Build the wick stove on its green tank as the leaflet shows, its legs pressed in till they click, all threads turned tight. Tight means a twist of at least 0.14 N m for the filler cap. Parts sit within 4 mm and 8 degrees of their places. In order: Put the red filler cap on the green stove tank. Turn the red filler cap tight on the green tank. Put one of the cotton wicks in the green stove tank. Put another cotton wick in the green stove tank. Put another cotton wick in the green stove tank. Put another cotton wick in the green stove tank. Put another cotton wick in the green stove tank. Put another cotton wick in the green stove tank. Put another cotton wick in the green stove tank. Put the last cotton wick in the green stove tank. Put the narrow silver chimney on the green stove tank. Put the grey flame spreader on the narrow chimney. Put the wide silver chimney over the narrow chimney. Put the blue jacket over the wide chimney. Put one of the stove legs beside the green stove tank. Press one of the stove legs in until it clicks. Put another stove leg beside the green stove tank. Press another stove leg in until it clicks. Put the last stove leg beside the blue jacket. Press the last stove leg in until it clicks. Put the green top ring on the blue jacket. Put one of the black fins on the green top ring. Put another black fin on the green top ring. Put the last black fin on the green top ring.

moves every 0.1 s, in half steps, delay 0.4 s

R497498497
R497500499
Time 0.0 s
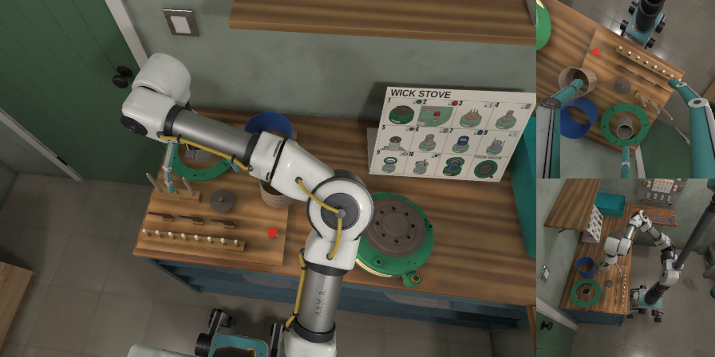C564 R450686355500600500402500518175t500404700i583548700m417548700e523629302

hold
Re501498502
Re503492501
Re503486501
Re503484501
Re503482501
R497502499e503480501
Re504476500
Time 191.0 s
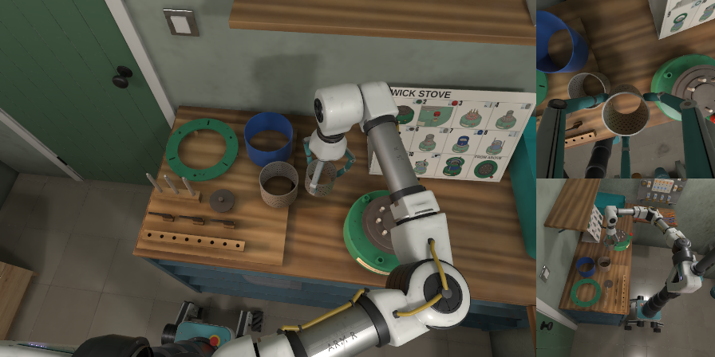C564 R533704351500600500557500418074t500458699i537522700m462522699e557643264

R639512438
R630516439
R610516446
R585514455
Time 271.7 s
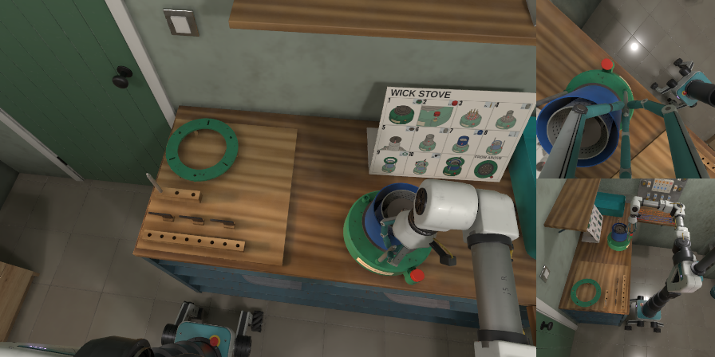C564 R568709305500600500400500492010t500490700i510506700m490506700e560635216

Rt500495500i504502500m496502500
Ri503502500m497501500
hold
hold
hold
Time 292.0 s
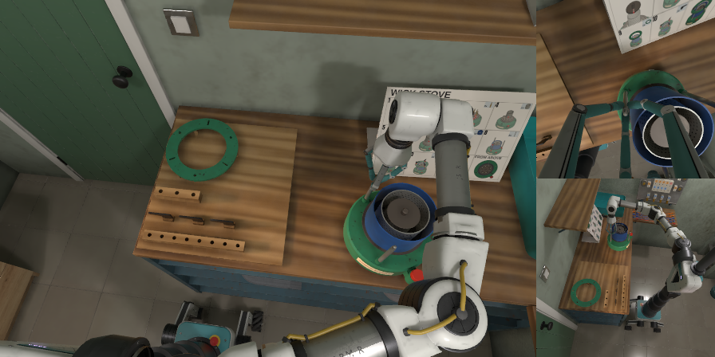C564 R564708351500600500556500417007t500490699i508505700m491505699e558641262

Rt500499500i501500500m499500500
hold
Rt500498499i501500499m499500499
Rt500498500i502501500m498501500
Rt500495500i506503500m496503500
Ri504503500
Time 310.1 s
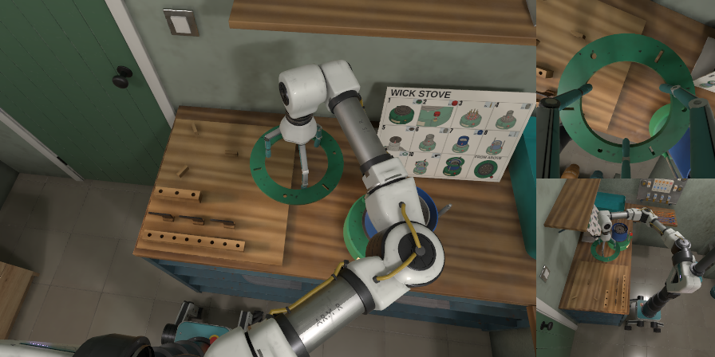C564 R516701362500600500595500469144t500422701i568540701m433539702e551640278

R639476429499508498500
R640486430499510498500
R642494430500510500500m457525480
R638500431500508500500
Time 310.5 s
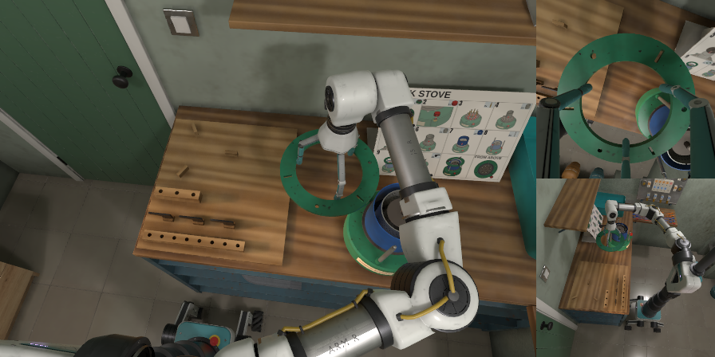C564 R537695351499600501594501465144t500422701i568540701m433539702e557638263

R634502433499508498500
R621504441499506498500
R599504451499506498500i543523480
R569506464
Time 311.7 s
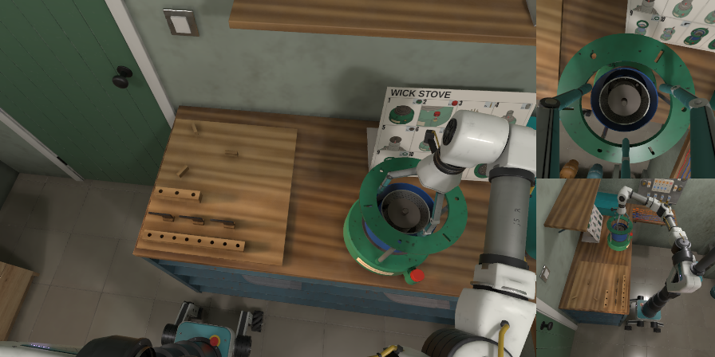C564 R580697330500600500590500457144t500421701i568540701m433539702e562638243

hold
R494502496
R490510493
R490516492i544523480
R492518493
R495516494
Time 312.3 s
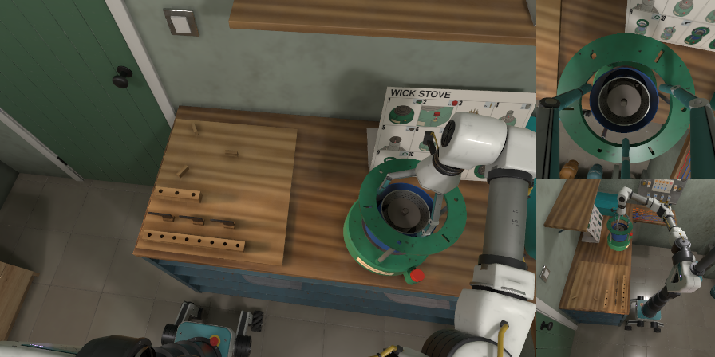C564 R581698330500600500590500457144t500421701i568540701m433539702e562638243

R496516495
R497516497
R497516497
R497510497i544522480m456524480
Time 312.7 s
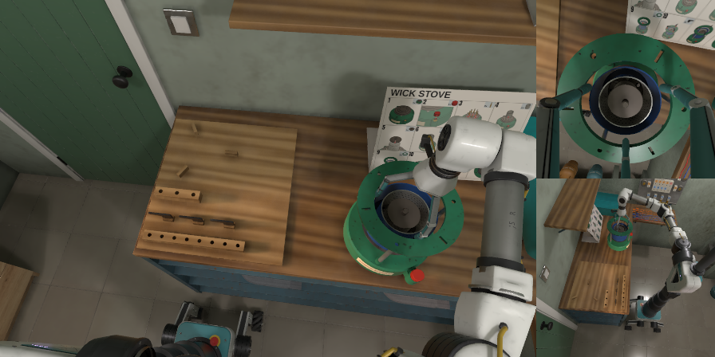C564 R580701329500600500590500457144t500421701i568540701m433539702e562639242

hold
hold
hold
Rt500487496i522511492m477512491
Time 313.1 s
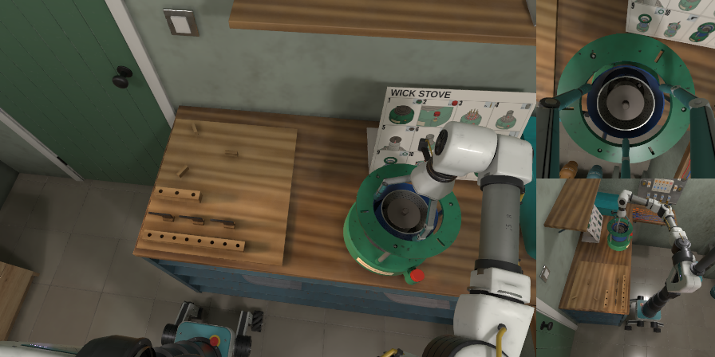C564 R580704329500600500590500457144t500421701i568539701m433539702e562639241

Rt500500498i502501497m496502497
Rt500506498i495497498m498501498
Rt500509499i492495499m494503499
R497496497t500512500i489493501m496502500
Rt500513501i488493501
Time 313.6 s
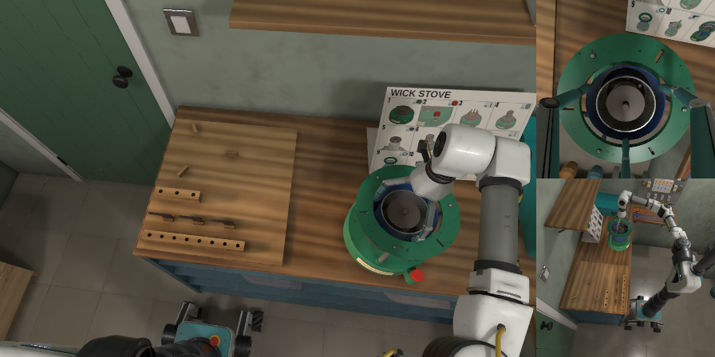C564 R580705329500600500590500457143t500422700i567539700m433539701e562640241

Rt500513500i489494500
Rt500512500i490494500
Rt500511500i490494500
Rt500512500i490494500
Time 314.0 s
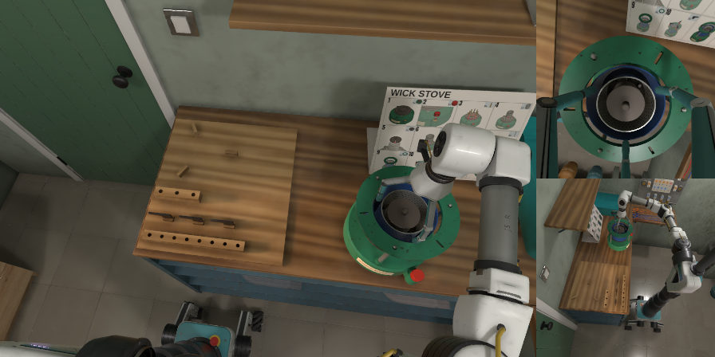C564 R580704329500600500590500457128t500435700i556533700m430540700e562639241

Rt500512500i490494500
Rt500512500i490494500
Rt500512500i490494500
Rt500512500i489494500
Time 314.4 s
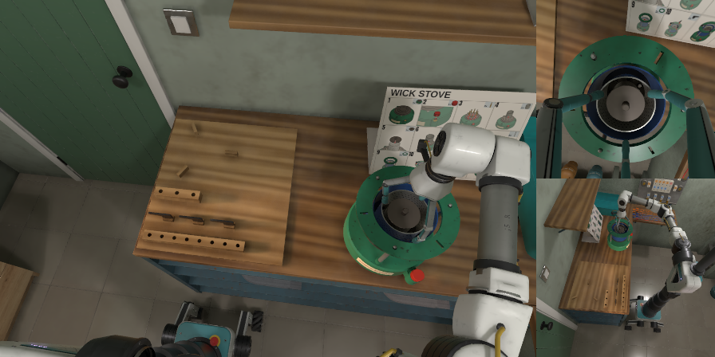C564 R580704329500600500590500457107t500451700i543525700m431540700e562640242

Rt500512500i489494500
Rt500512500i489494500
Rt500505500i495497500
Rt500504500i495497500
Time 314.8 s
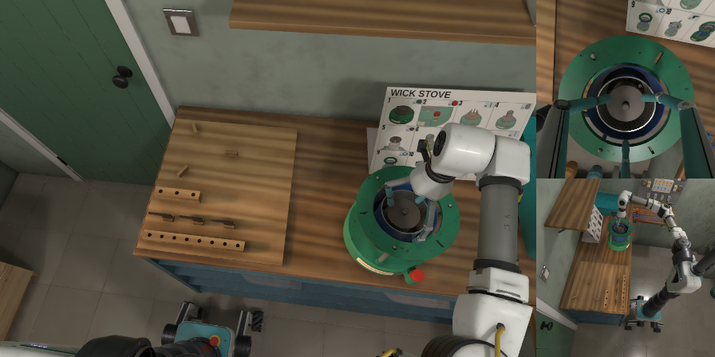C564 R580704329500600500590500457087t500467700i531518700m431540700e562640242

Rt500510497i489493496m512493501
Rt500529489i466480485m540477501
Rt500543479i449471469m565462491
Rt500537480i454474469m563463483
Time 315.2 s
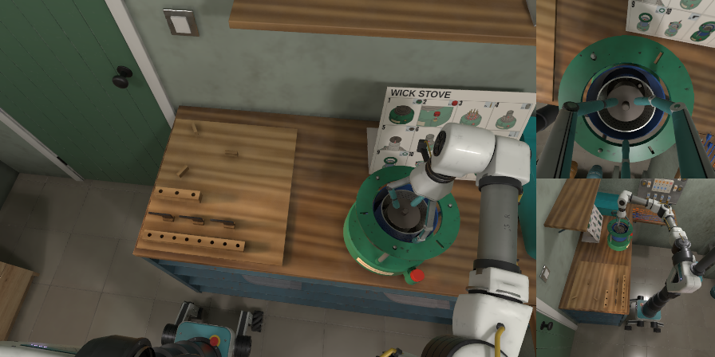C564 R580704329500600500590500457073t500477700i521512700m431540700e562640242

Rt500481507i523507509m492504499
Rm472516506
Rm476516507
Rm502499501
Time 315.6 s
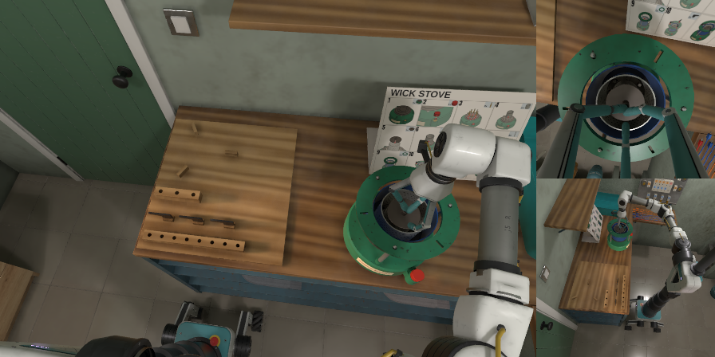C564 R580705329500600500590500457021t500512685i471492674m492505693e562640241

Rm510494500
Rm511494500
Rt500501500i499499500m501499500
Rt500518494i478487491m520489492
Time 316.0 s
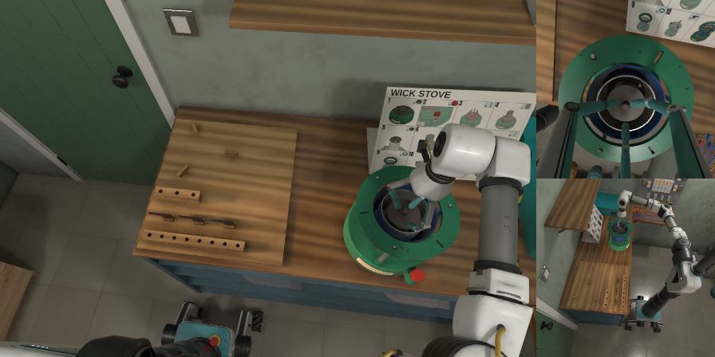C564 R580705329500600500590500457039t500479699i518510699m468518700e562640241

R497494499t500500501i501500500m502499500
R497474499t500495501m502499501
R495454498500502500500t500489503i513508505
R484440498500506500500
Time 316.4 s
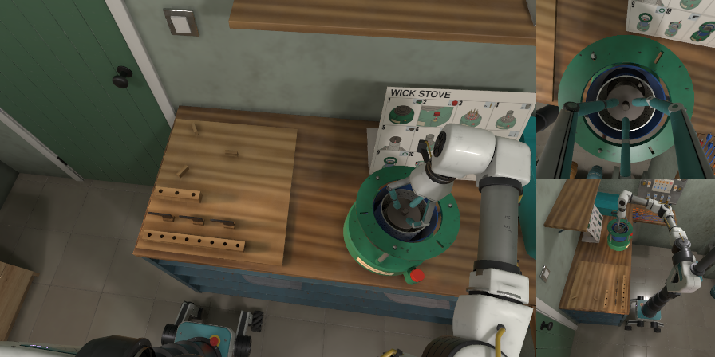C564 R580705329500600500590500457025t500483698i513508698m479512698e562640241

R469438499500512500500
R439444501500520500500
R409450502500526500500
R378460502500532500500
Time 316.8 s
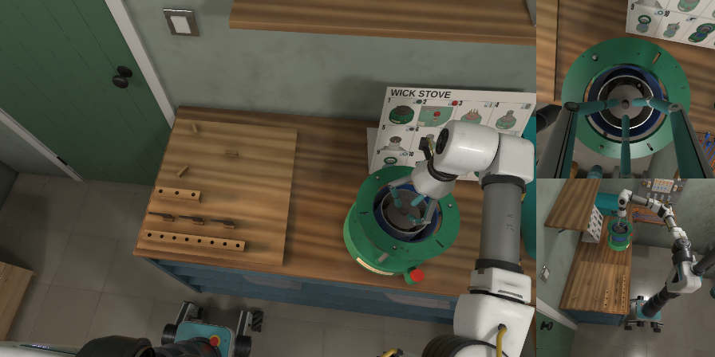C564 R579700329500600500590500456030t500479699i518511700m481511699e562639242

R357472503500536500500
R346484504500540500500
R341496503500540500500
R339508502498540501500
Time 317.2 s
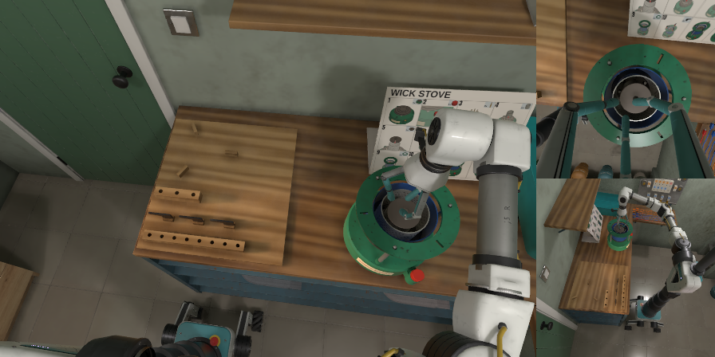C564 R569692330500600500584500446031t500479699i519511700m481511699e562638242

R338518501499540503500
R341528502499542503500
R342538501501542502500e493498547
R345548502501542502500e489496553
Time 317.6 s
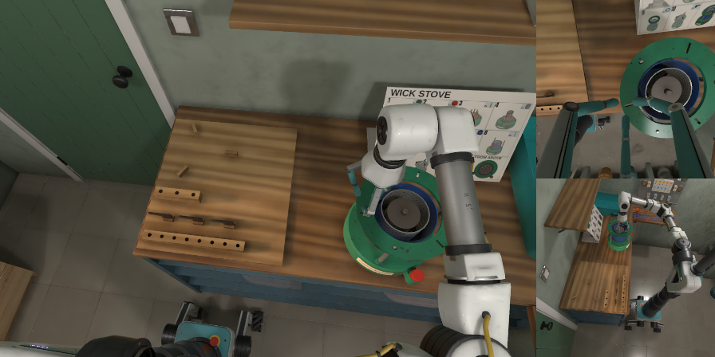C564 R545691331501600500571500430031t500478699i519511700m481511699e561639246

R351558501500542500500
R358570500500542500500
R362582501501542502500
R368592500501542502500
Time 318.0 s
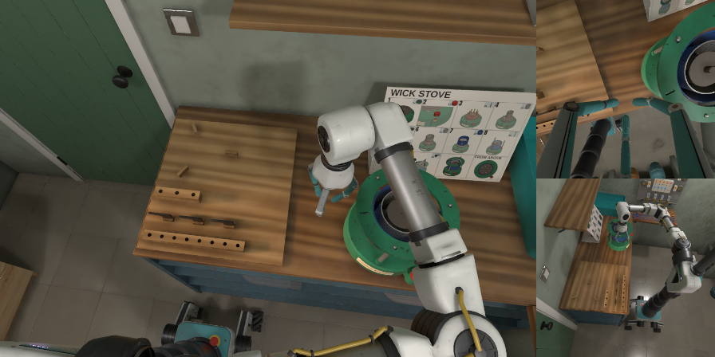C564 R522697332501600500555500416031t500478699i519511700m481511699e560639254

R373598500501542502500
R378602502501540502500
R377604505501540502500
R375602506501540502500
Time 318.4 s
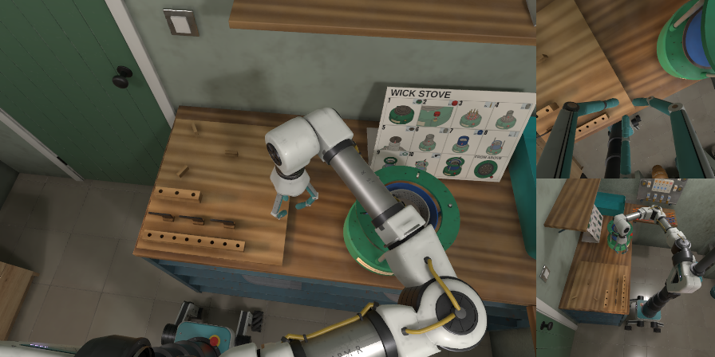C564 R501708333501600500535500406031t500478699i519511700m481511699e557642265

R374598506500542500500
R374592508500540500500
R379584508500538500500e435548580
R396566507501532502500e443540563
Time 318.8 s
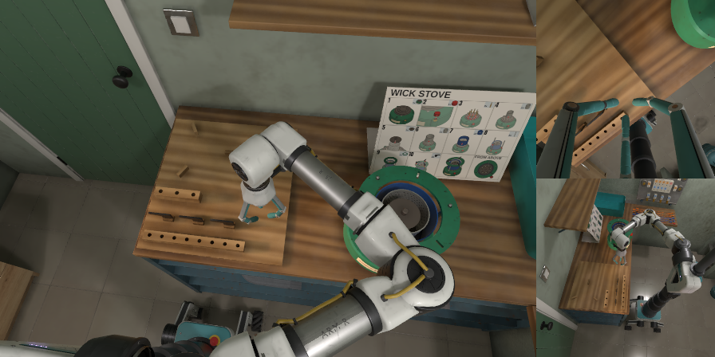C564 R483724334500600500515500401031t500478699i519511700m481511699e551649278

R418548504503524501500e454534545
R446528502503516501500e472522526
R469516499
hold
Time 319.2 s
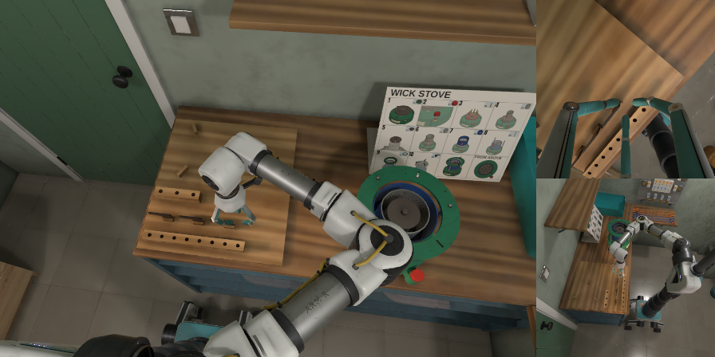C564 R465738336500600499495499400031t500478699i519511700m481511699e540657292

R493502499500502500500
hold
R497498499
hold
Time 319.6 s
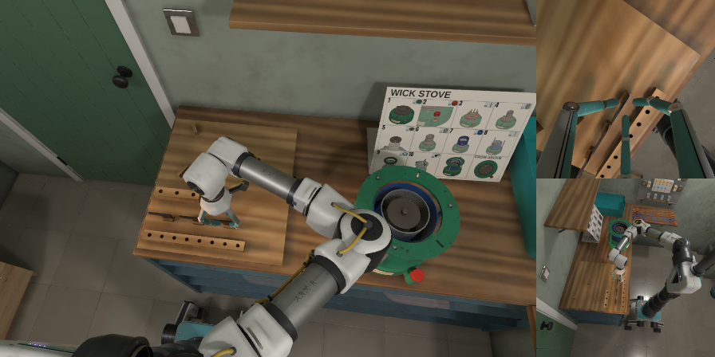C564 R458742337500600500488500401031t500478699i519511700m481511699e536660296

hold
R497510499t500504500i495497500m504498500
R498524501
R498532501t500504500i495497500m504498500
R500532500t500504500i495497500m504498500
R497528499t500504500i495497500m504498500
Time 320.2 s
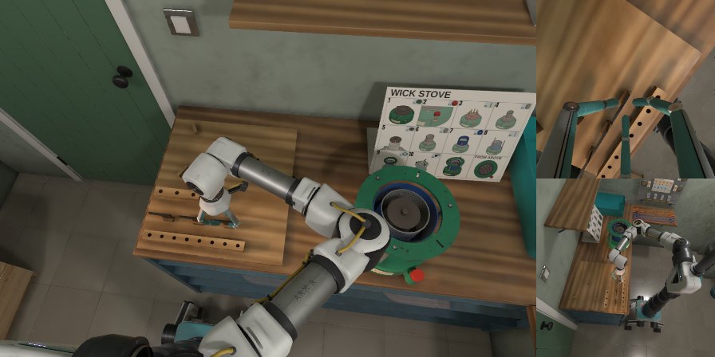C564 R458742337500600500487500401030t500479699i519511700m481511699e536661296

R497524499t500504500i495497500m504498500
R497516499t500504500i495497500m504498500
Rt500504500i495497499m504498500
Rt500504500i495497499m504497500
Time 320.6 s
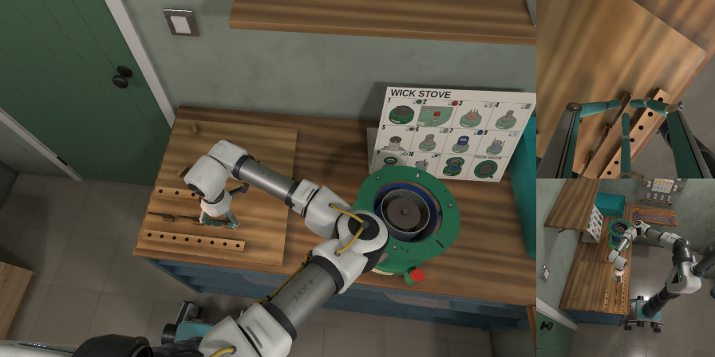C564 R458747337500600500487500401017t500484699i512507700m486508699e535663296

Rt500499500i495497500m504497500
Ri500499500m504497500
Rt500502499i499498499m502499499
Rt500508498i494495496m506497497
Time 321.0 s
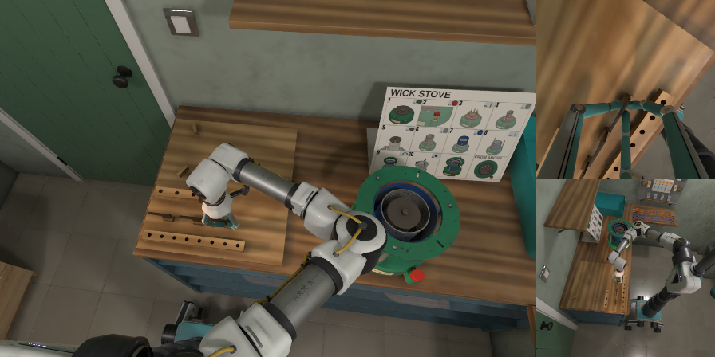C564 R458749337500600500487500401007t500489699i506504700m491505699e535664296

Rt500512496i488492494m511494494
Rt500512496i486491494m512492494
hold
hold
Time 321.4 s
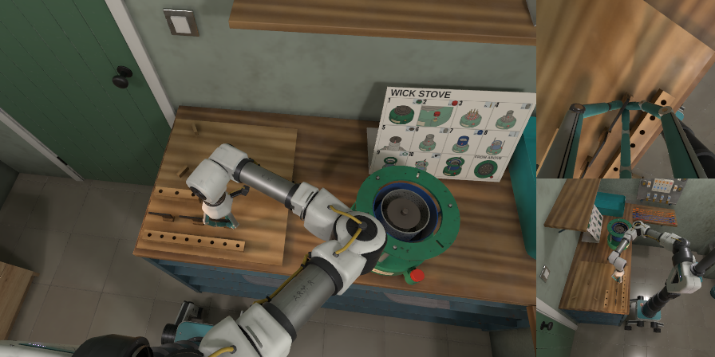C564 R458749337500600500487500401004t500488699i505504700m494504699e535664296

Ri488492494
hold
hold
hold
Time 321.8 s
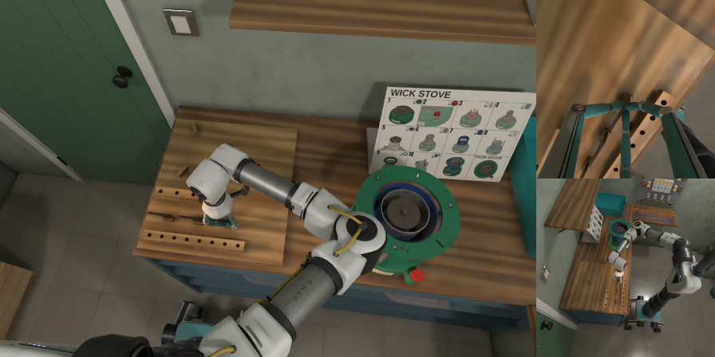C564 R458750337500600500487500401001t500490699i504503699m495503698e535664296

R497474499
R499446498500502500500
R507412497500508500500
R524388494500512500500
R545376488500518500500
R567372483500522500500
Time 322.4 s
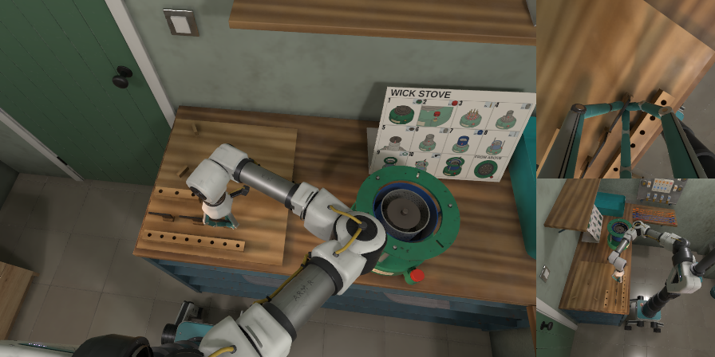C564 R458748337500600500487500401001t500490699i504503699m495503698e535663296

R587376478500524500500
R601382476499524498500
R613390473499524498500
R619400473497524499500e567444395
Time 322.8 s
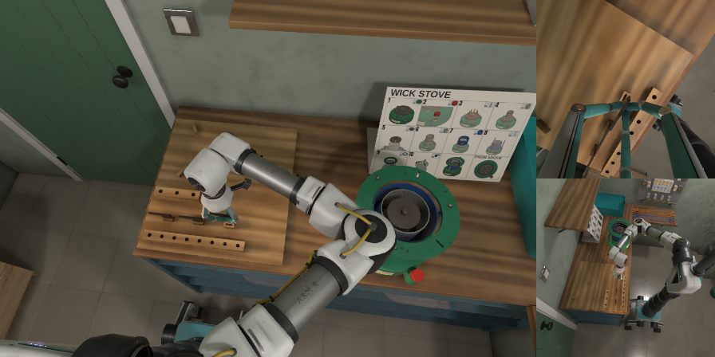C564 R461735337500600500482500402001t500490699i503503699m495503698e539658294

R627408471500524500500
R631414470500524500500
R635422468500524500500
R637426467499524498500
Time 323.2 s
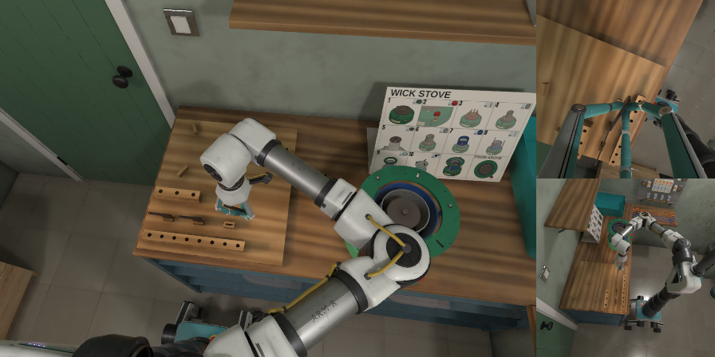C564 R478715333500600500469500405001t500490699i503503699m495503698e550647279

R639434468499524498500
R642438469499524498500
R643444466499524498500
R645448467500524500500
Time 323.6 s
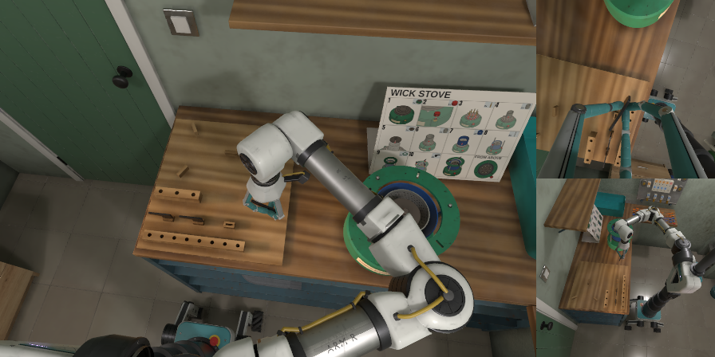C564 R498703329499600500457500410001t500490699i503503699m495503698e558641261

R646456465500524500500
R649460466500524500500
R651468465499524498500
R651472465499524498500
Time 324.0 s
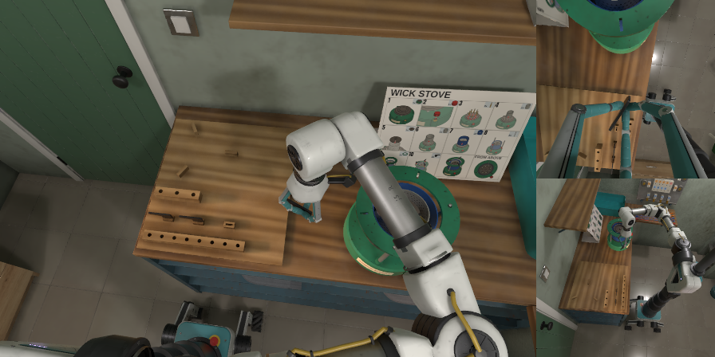C564 R520694324500600500446500416001t500490699i503503699m495503698e561638245

R653480464499524498500
R653486464499524498500
R654494466501524497500
R654502466501524497500
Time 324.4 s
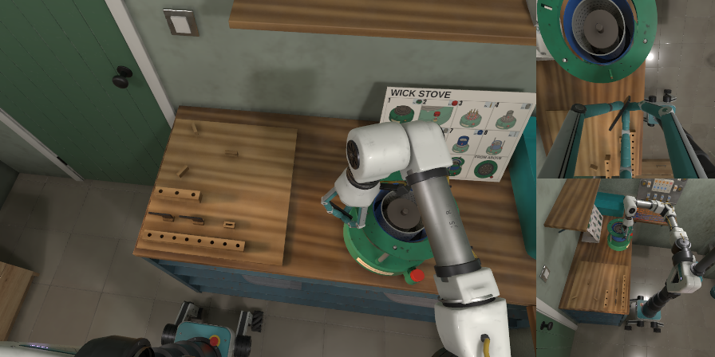C564 R543688319499600500436500424001t500490699i503503699m495503698e562637233

R648508468501522497500
R640512470499522498500
R618512475499518498500
R592512480499514498500
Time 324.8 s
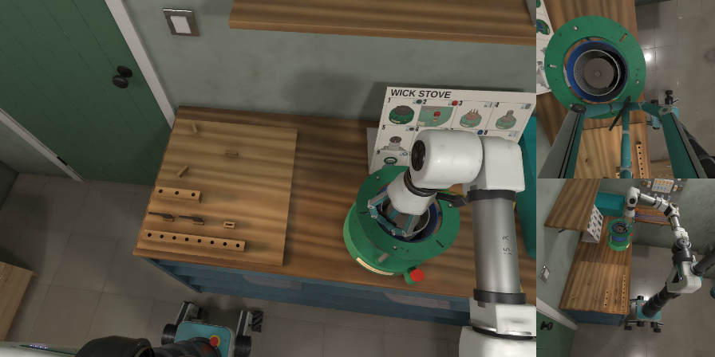C564 R566687313499600500426499432001t500490699i503503699m495503698e562636227

R558514487501510497500
R529516491
R508516494
R500512496
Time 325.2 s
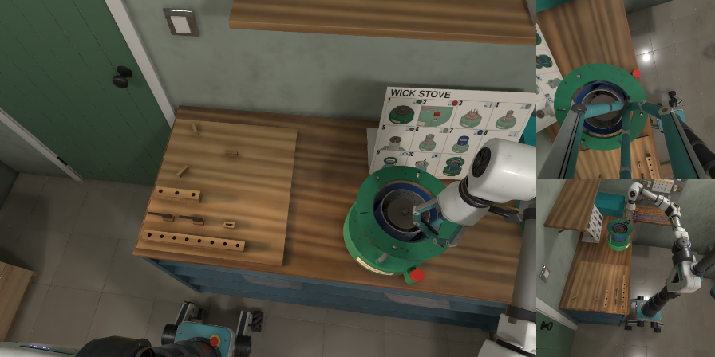C564 R587689309499600500419499441001t500490699i503503699m495503698e562636226

hold
hold
hold
hold
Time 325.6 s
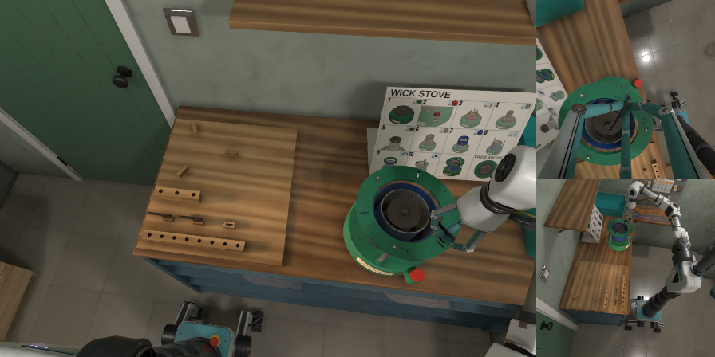C564 R593692308500600500418500443001t500490699i503503699m495503698e562636225

hold
R498504495506496495500
R498510490511494491500i488491494
R497516488511494491500
R497516488
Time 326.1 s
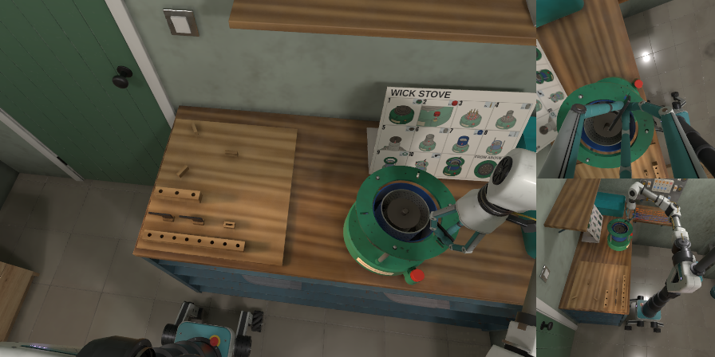C564 R593692308500600500417500444001t500490699i503503699m495503698e562636225

R498518495
R497518499
R497520499e502508499
R497520497
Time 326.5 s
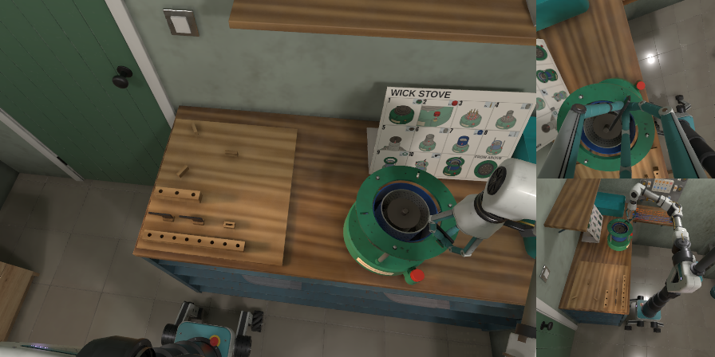C564 R594695307504600505419506442001t500490699i503503699m495503698e561636220

R497516497
hold
hold
hold
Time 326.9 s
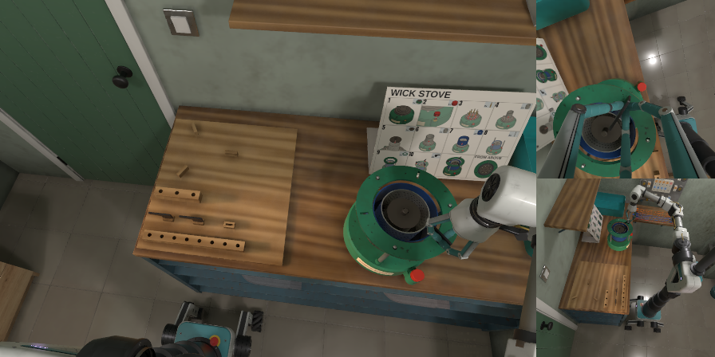C564 R594698307504600505419507441001t500490699i503503699m495503698e561636219

Rt500508498i491493496m509495497
Rt500503499i497498499m503498499
Rt500499500i501500500m499500500
Rt500499500i501501500m499501500
Rt500498500i502501500m498501500
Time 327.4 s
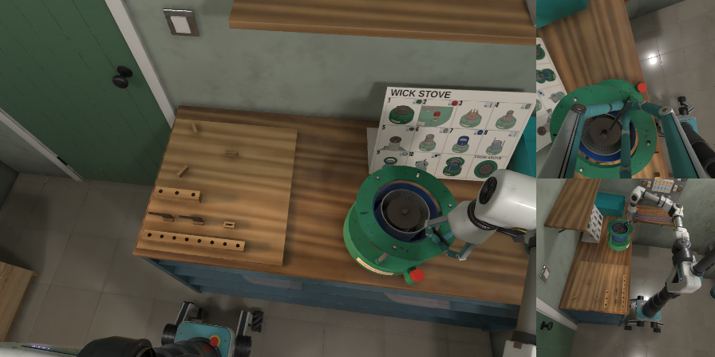C564 R594699307504600505419507441001t500490699i504503699m495503698e561636219

Rt500498500i502501500m498501500
Rt500494500i507503500m495503500
Rt500490500i512506500m490505500
Rt500493500m491505500
Rt500497500i507503500
R497492497m497502501
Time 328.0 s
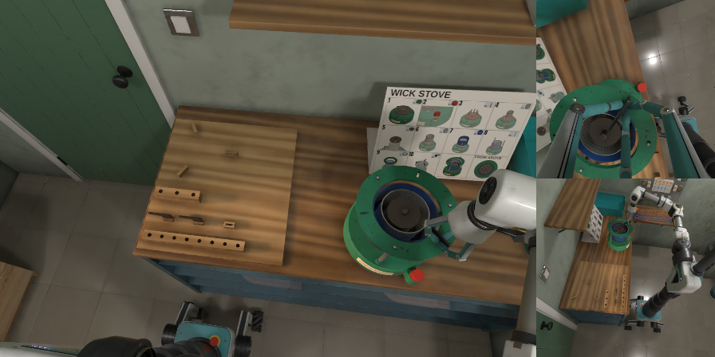C564 R594700307504600505419507441007t500487699i506505699m492505699e561636219

R497474497
R495454498
R486440502500502500500
R471440504
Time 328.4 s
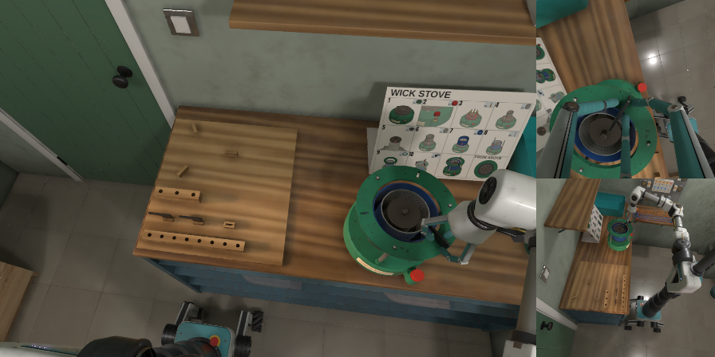C564 R594700307504600505419507441029t500478699i518510699m482510699e561636219

R443448510
R413460515500504500500
R383474522498504501500
R360488526498506501500
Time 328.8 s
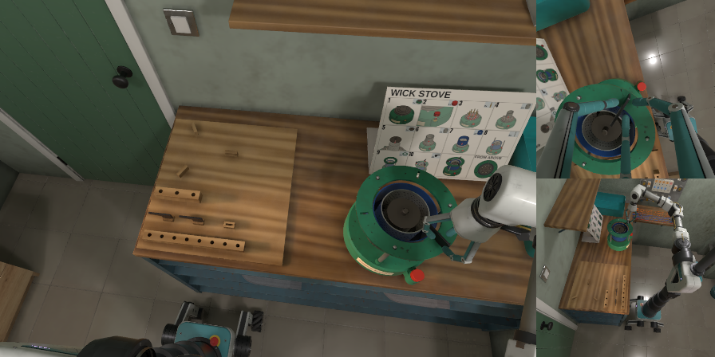C564 R593694307504600505419507442030t500478699i518510699m481511700e561636220

R348504529498506501500
R342516529498506501500
R341524528499506503500
R341528528499506503500
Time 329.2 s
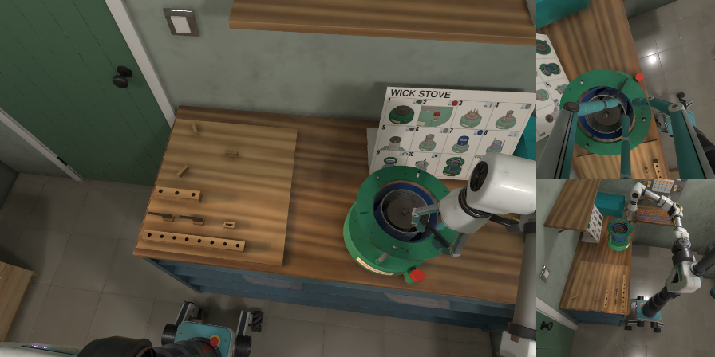C564 R581688310505600505418507443030t500478699i518510699m481511700e561636221

R343534527499506503500
R343538527497506503500e501508561
R345542526497506503500
R348546527499506503500
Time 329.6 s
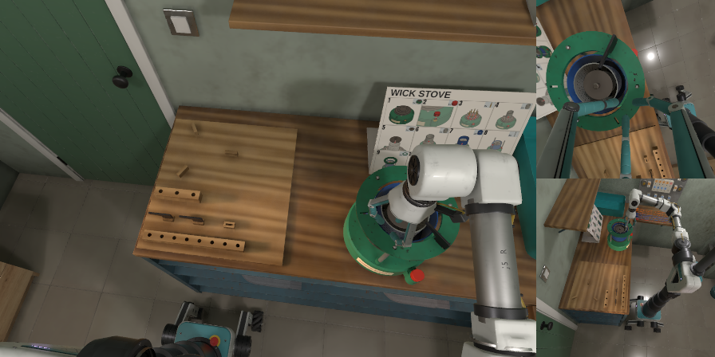C564 R558691315505600504416506446030t500478699i518510699m481511700e562637226

R347550525499506503500
R349552524499506503500e492512589
R349554524499506503500e486508596
R349554526499506503500e478510607
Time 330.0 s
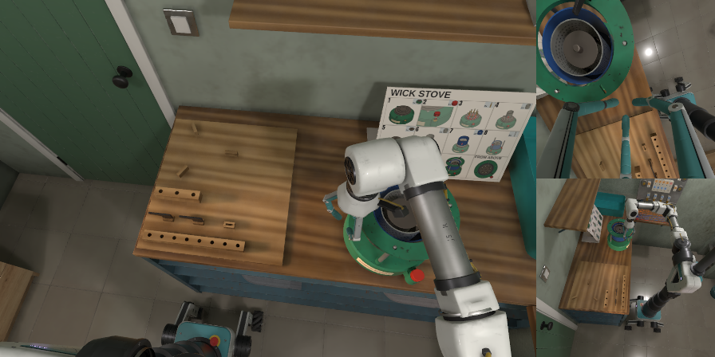C564 R534697320504600503414505449030t500478699i518510699m481511700e562639238

R351556525499506503500
R353558524499506503500
R353562524499506503500
R352564523
